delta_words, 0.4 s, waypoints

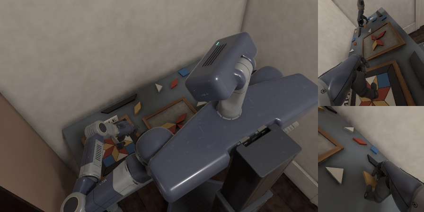R 210 1093 905, 0 100 0, -59 0 80, 18, tips 17 24 107, 17 69 108, 6 45 63, -10 42 57, -22 42 51. L -220 1046 579, 0 100 0, -69 0 -72, 33, tips 16 -14 108, 16 -80 110, 6 -43 74, -10 -40 66, -22 -39 59. Base. Camera 1133, -6 81 59, 100 8 0

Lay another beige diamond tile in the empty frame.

R left 65 up 7 near 83 ccw 1 close 15t500508497i501492497m500499501r500500500l500500500 L left 1 near 1 open 1t500500500i500500500m500501498r500500500l500500499 B500500500
